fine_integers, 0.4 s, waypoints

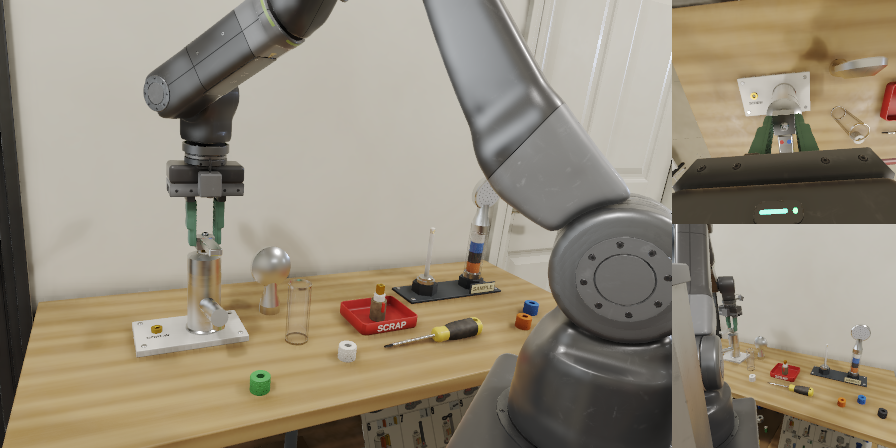R 640 -45 172, 3 -2 -100, -56 -83 0, 28. Base. Camera 91 495 415, 48 -84 -26, -85 -51 8
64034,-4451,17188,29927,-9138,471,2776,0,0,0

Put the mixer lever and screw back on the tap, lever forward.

63982,-4418,17336,29591,-9029,1907,0,-4,-4,-1
